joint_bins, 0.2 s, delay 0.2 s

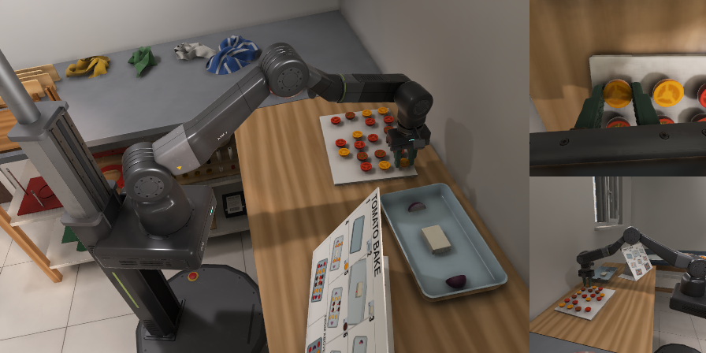R joints -24 72 36 0 73 100, 748 230 35, 0 0 -100, -97 -23 0, 32. Torso joints 531. Base. Camera 540 -705 938, -17 69 -71, 99 11 -13

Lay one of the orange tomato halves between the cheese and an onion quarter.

128 125 126 128 133 128 69 128 128 128 128
